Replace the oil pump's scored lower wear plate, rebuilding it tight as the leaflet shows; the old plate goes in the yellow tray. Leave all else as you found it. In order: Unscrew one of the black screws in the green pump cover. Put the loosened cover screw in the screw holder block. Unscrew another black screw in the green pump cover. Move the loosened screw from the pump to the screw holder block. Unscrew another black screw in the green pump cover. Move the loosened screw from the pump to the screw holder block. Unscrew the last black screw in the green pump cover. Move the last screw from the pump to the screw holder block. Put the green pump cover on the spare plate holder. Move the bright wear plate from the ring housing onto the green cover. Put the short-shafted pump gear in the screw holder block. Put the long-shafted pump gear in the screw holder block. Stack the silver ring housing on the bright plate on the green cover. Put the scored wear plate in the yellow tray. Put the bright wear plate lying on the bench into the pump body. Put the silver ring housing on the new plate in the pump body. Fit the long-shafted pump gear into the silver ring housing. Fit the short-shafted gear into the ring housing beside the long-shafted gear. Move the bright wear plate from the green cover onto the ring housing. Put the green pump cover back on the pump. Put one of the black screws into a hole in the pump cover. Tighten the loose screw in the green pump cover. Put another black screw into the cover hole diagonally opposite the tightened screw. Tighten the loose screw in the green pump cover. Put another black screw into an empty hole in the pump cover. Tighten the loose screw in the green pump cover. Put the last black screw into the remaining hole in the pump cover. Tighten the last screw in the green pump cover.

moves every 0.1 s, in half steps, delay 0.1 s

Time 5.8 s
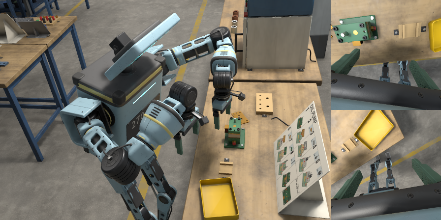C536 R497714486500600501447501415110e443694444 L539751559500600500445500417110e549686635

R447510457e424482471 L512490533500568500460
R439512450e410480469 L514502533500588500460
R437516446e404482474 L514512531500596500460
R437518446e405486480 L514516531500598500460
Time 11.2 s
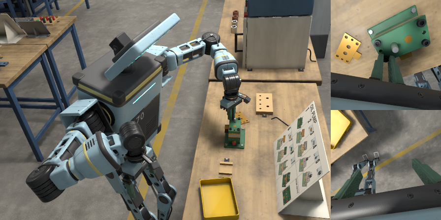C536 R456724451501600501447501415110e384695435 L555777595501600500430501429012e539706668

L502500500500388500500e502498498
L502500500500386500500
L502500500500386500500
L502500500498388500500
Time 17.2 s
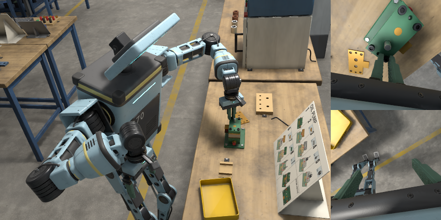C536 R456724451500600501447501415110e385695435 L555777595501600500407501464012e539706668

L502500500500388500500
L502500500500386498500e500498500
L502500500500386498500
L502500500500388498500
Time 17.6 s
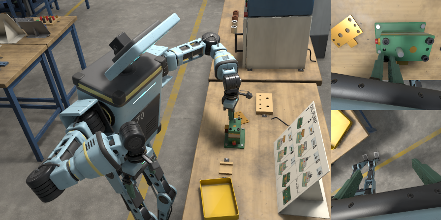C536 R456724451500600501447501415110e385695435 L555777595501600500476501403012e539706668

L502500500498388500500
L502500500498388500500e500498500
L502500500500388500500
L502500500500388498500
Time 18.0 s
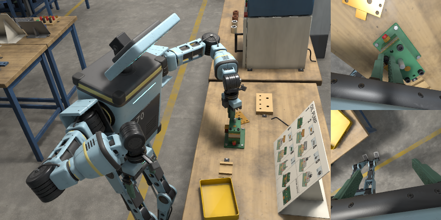C536 R456725451500600501447501415110e385696434 L555777595501600500557500418012e539706668

L502500500500390498500
L502500500500426500500
L502500500500470500500
hold
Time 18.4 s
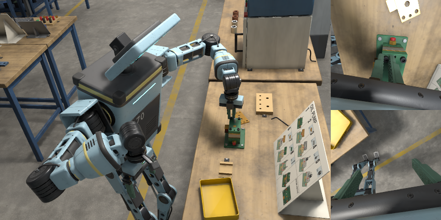C536 R456724451500600501447501415110e385696434 L555777595501600500595499468012e539707668

hold
L500500500500514498510
L500500500500530498507e500492500
L500500500500564500500
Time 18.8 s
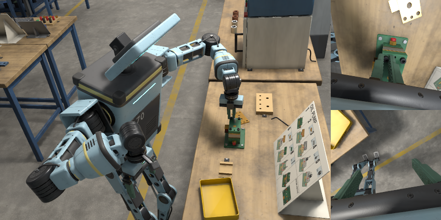C536 R456724451500600501447501415110e385696434 L555777595501600500594499467017e539707668

L500500500500596502500
L500502500500610502500
L500500500500612500500e500496500
L500500500500612500500
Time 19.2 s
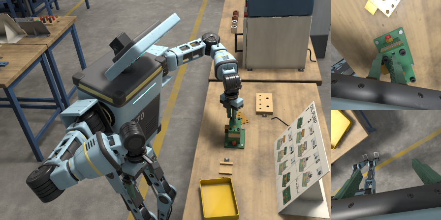C536 R456724451500600501447501415110e385696434 L555777595501600500547500412019e538706668

L500500500502612500500
L500500500502612500500
L500500500500614500500e500494500
L500500500500614500500
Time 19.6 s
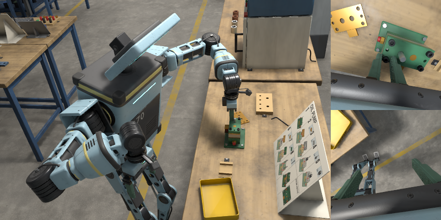C536 R456724451500600501447501415110e385696434 L555777595501600501475501403019e539707668

L500498500500612500500
L498500500502612500500
L500500500500612500500e500494500
L500500500500612500500
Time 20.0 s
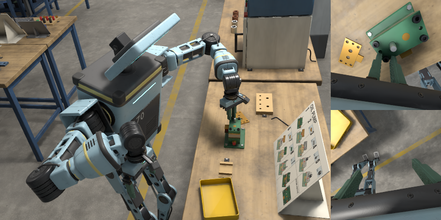C536 R456724451500600501447501415110e385696435 L555777595501600500410501456019e539706668

L502500500500612500500
L500502500502612500500
L500500500502612500500e502494498
L500500500500614500500
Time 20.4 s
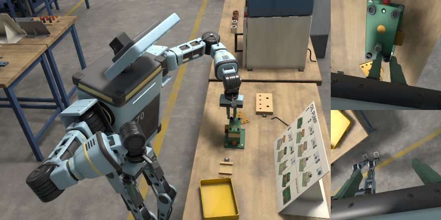C536 R456724451500600501447501415110e385695435 L555777595501600501412501548019e539705668

L500500500500612500500
L500500500500612500500
L500498500500612500500e500494500
L500500500500612500500
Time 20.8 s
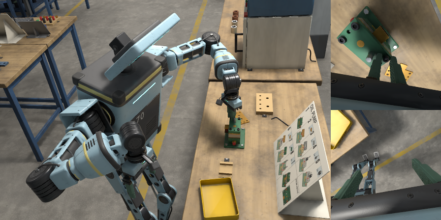C536 R456724451500600501447501415110e385695435 L555777595501600500468500595019e539705668

L500500500500614500500
L500500500500608500500
L500500500500568500500
L500500500500526500500
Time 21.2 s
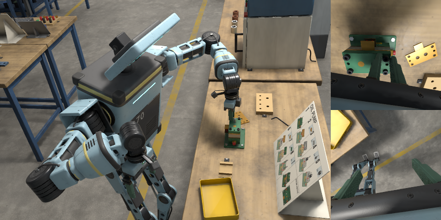C536 R456724451500600501447501415110e385695435 L555777595501600500550500587019e539705668

hold
hold
L500500500500488500481
L500500500500470500500e502494498
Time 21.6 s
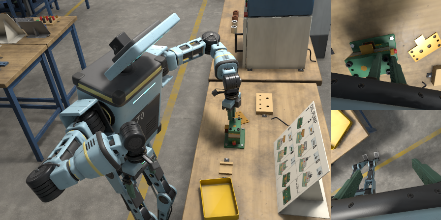C536 R456724451500600501447501415110e385695435 L555777595501600500559499581019e539705668

L500500500500436500500
L500500500500404500500
L500500500500390500500
L500500500500388500500e500498500
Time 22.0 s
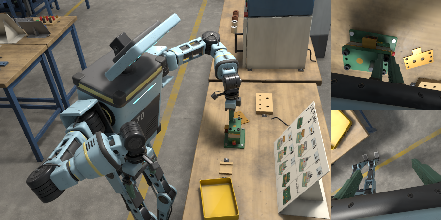C536 R456724451500600501447501415110e385696434 L555777595501600500507500600012e539705668

L500500500500388500500
L500500500500388498500
L500500500500388498500
L500500500498388500500e500498498
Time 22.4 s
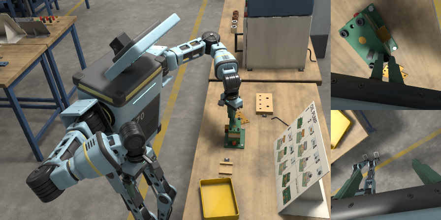C536 R456724451500600501447501415110e385696434 L555777595501600501429501571012e539706668

L500500500498386500500
L500500500500386500500
L500500498500388500500
L502500498498388500500e500498500
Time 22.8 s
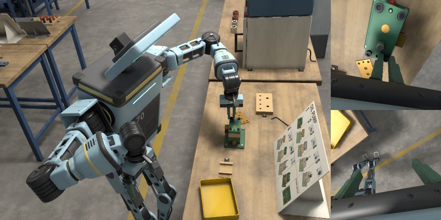C536 R456724451500600501447501415110e385696434 L555777595501600501400501503012e539706668

L502500498498388500500
L502500500500388500500
L502500500500388500500
L502500500500388498500
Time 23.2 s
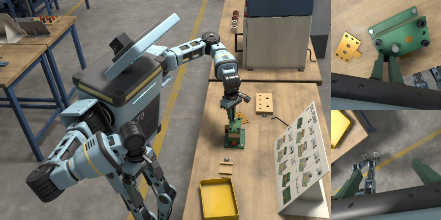C536 R456724451500600501447501415110e385696434 L555777595500600501440501420012e539706668

L502500500500388498500e500496500
L502500500498386498500
L502500500498386500500
L502500500500388500500
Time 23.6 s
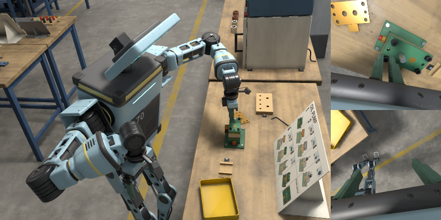C536 R456724451500600501447501415110e385695435 L554777595501600500510500401012e539706668

L502500500500388500500e500498500
L502500500500388498500
L502500500500392498500
L502500500500430500500
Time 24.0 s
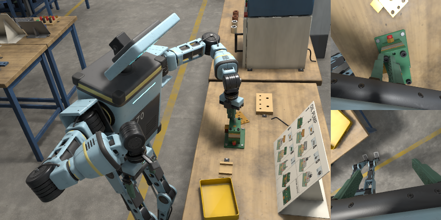C536 R456724451500600501447501415110e384695435 L555777595501600501587500451012e539707668

L502500500500474500500
hold
hold
L502500500500512498510
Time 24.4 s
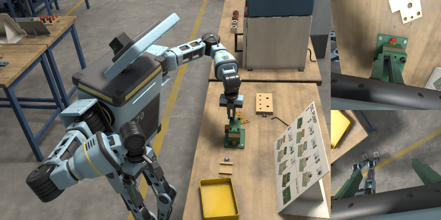C536 R456724451500600501447501415110e385695435 L555777595501600501596500471012e539707668

L502500500500530498507
L500500500500566500500
L498500502500596500500e500494500
L498500502500610500500
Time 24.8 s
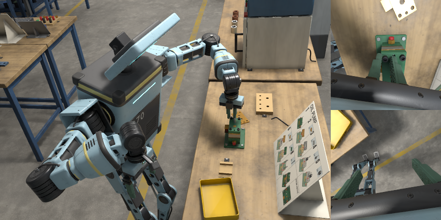C536 R456724451500600501447501415110e385695435 L555777595501600500585499447019e538707668

L500500500500612500500
L500500500502612500500
L500500500502612500500e502494496
L500500500500612500500
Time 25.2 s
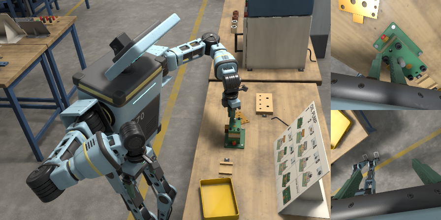C536 R456724451500600501447501415110e385696435 L555777595501600500507500400019e539706668

L502500500500612500500
L500502500502614500500
L500500500502614500500e502494498
L500500500502612500500
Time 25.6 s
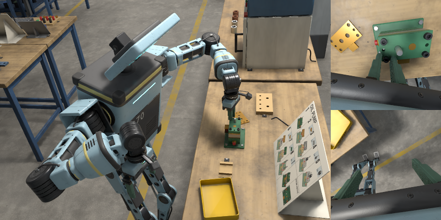C536 R456724451500600501447501415110e385696435 L555777595501600500429501430019e539706668

L500498500500612500500
L500500500500612500500
L500500500502612500500e502494498
L500500500502612500500
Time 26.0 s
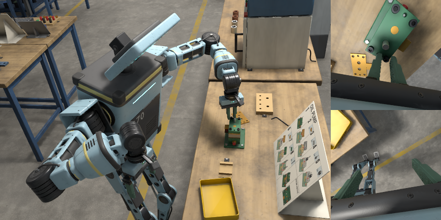C536 R456724451500600501447501415110e385695435 L555777595501600500400501496019e538706668

L500500500500612500500
L500500500500612500500
L500500500500614500500e502494496
L500500500502614500500
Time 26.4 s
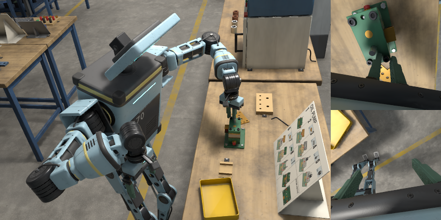C536 R456724451500600501447501415110e385696434 L555777595501600500440501580019e539705668

L500498500500612500500
L500500500500612500500
L500500500500612500500
L500500500500606500500e500494500
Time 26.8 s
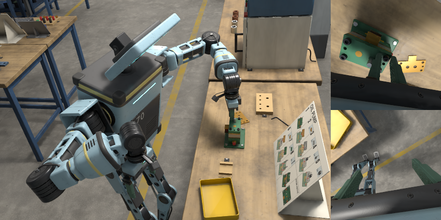C536 R456724450500600501447501415110e385696434 L555777595501600500511500599019e539705668

L500500500500570500500
hold
L500500500500504500500
L500500500
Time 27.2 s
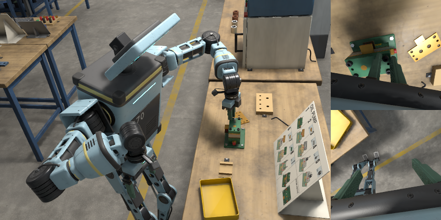C536 R456724451500600501447501415110e385696435 L555777595501600500559499581019e539704668

L500500500500498500481
L500500500500490500500
L500500500500474500500
L500500500500440500500
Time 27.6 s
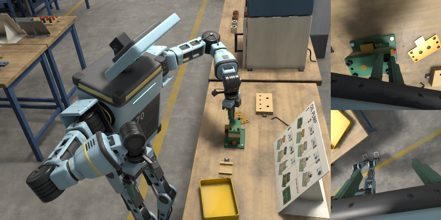C536 R456724450500600501447501415110e385696435 L555777595501600500554500584013e539704668

L500500500500408500500
L500500500500392500500e500498500
L500500500500388500500
L500500500500388500500
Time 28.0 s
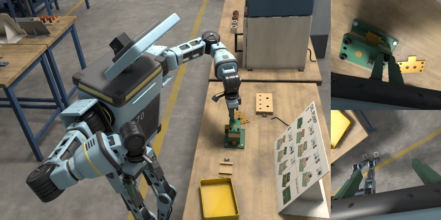C536 R456724451500600501447501415110e385696435 L555777595501600500488500599012e539705668

L500500500500386500500
L500500500500386500500e500498500
L500500500500388500500
L500500500500388500500
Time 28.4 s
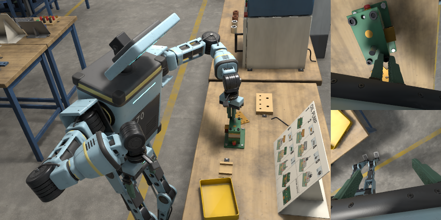C536 R456724451500600501447501415110e385695435 L555777595501600500417500556012e539705668

L500500500500388498500
L502500500500388498500e500498502
L502500500498388500500
L502500500498388500500
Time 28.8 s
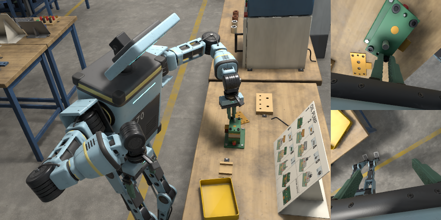C536 R456725451500600501447501415110e385696434 L555777595501600500407501464012e539705668

L502500500500388500500
L502500500500386500500e500498500
L502500500498386498500
L502500500500388498500
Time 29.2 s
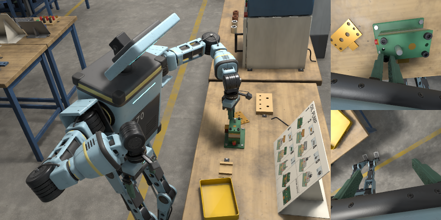C536 R456724451500600501447501415110e384695435 L555777595501600500456501410012e539706668

L502500500500388500500
L502500500498388500500e500498500
L502500500498388498500
L502500500500388498500
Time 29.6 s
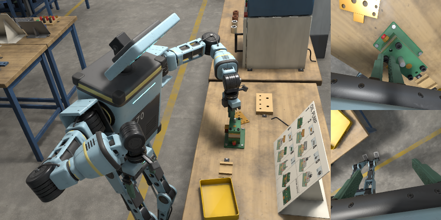C536 R456725451500600501447501415110e385695435 L555777595501600500539500408012e539706668

L502500500500386500500
L502500500498390500500e500498500
L502500500498426500500
L502500500500470500500
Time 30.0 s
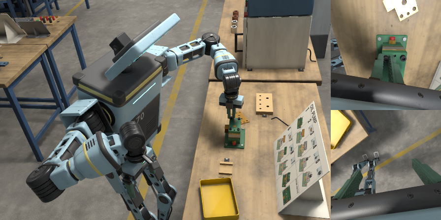C536 R456724451500600501447501415110e385696434 L555777595501600500593499464012e539707668

hold
hold
L502500500500512498510
L502500500500530498507
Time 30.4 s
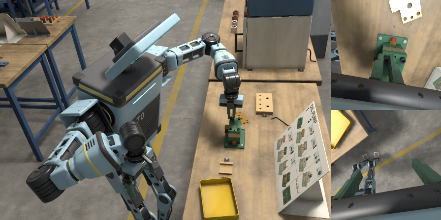C536 R456724451500600501447501415110e385696434 L555777595501600500595499470012e539706668

L500500500500564500500
L500500500502596500500
L500500500502610500500e502494496
L498500500500612500500
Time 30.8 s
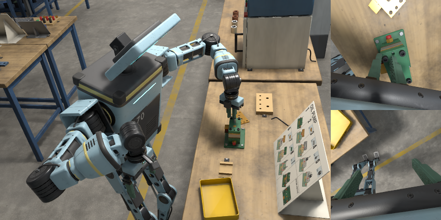C536 R456724451500600501447501415110e385696434 L555776595501600500565499424019e539707668

L500500500500614500500
L500502502502614500500
L500500500502612500500e502496498
L500500500500612502500
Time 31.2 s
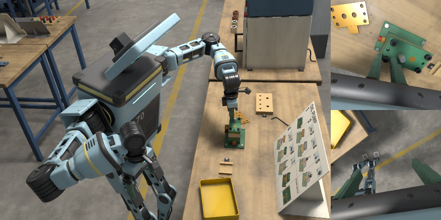C536 R456724451500600501447501415110e385696435 L555777595502600500485501401019e538706668

L500500500500612502500
L500500500500612500500
L500500500502612498500e502494498
L500500500502612500500
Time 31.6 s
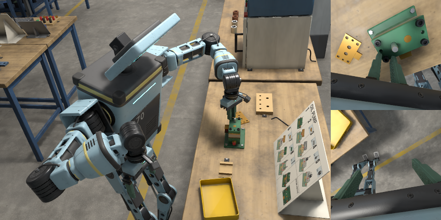C536 R456724451500600501447501415110e385696434 L555777595501600500410501455019e539706668

L500500500500612500500
L500500500500612500500
L500500500502612500500e502494498
L500500500502614500500
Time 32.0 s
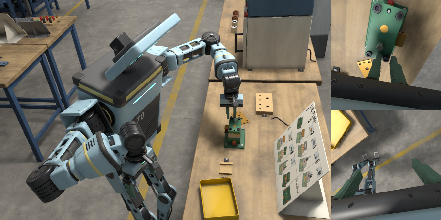C536 R456724451500600501447501415110e385696434 L555777595501600500404501528019e538706668

L500500500500614500500
L500500500500612500500
L500500500500612500500e500494498
L500500500502612500500
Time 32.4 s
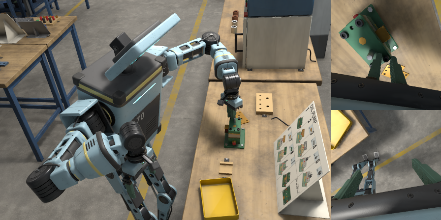C536 R456724451500600501447501415110e385696435 L555777595501600500468500595019e539705668

L500498500500612500500
L500502500500612500500
L500500500500608500500e500494500
L500500500500570500500
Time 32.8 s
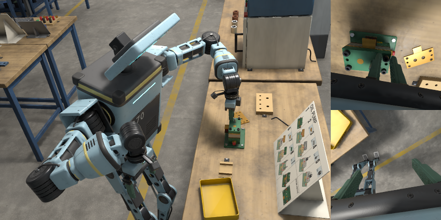C536 R456724451500600501447501415110e385695435 L555777595501600500541500591019e539705668

L500498500500526500500
L500500500
hold
L500500500500498500481
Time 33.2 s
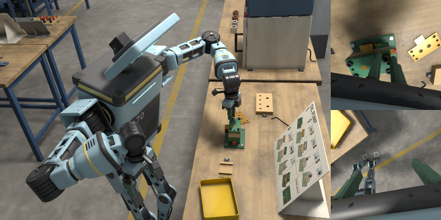C536 R456724451500600501447501415110e384695435 L555776595501600500559499580019e539704668

L500500500500488500500
L500500500500474500500
L500500500500440500500
L500500500500406500500
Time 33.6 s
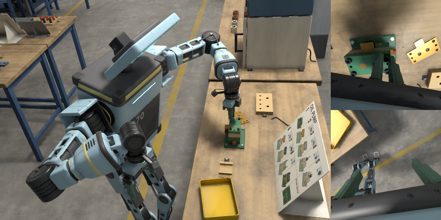C536 R456724451500600501447501415110e384695435 L555776595501600500538499592012e539704668

L500500500500390500500
L500500500500386500500e500498502
L500500500500386500500
L500500500500386500500
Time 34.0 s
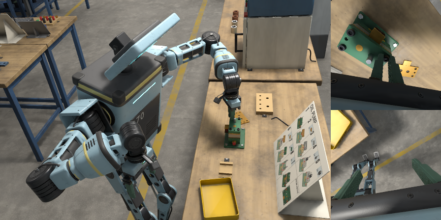C536 R456724451500600501447501415110e385696435 L555776595501600501456500590012e539705668

L500500500498386500500
L500500500500386500500e500496500
L500500500500386500500
L500500500500386500500
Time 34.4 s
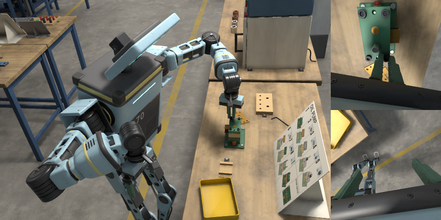C536 R456724451500600501447501415110e384695435 L555776595501600500406501535012e539705668

L500500500500386500500
L502500500500386498500e500498502
L502500500500386498500
L502500500498386500500
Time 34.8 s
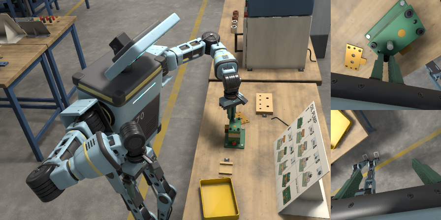C536 R456724451500600501447501415110e385695435 L555776595501600501413501451012e539705668

L502500500498384500500
L502500500500384500500e500498500
L502500500500386500500
L502500500500386498500
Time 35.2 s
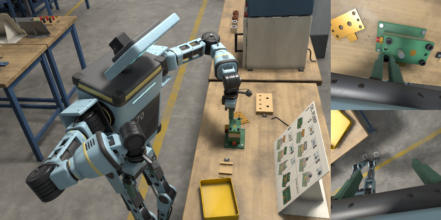C536 R456724451501600501447501415110e384695435 L555776595501600500492500400012e538706668

L502500500500386498500
L502500500498386500500e500498500
L502500500498386500500
L502500500500390498500
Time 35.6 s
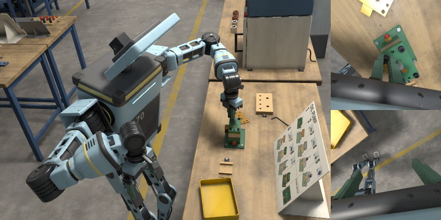C536 R456725451500600501447501415110e385696434 L555776595501600500571500429012e538706668

L500498500500430500500
L500498500500474500500
L500498500
L500496500
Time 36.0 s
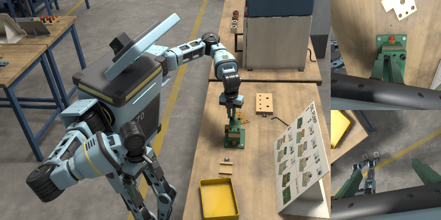C536 R456724451500600501447501415110e385696435 L555776595501600500590499455012e538707668

hold
hold
hold
L500480500
L500458500
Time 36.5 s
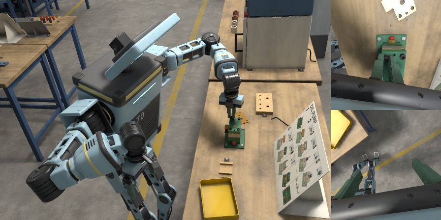C536 R456724451500600501447501415110e385696435 L555775595501600500589499455012e538706669

L500448500
L502446504
L513444517500504500500
L526448534500510500500
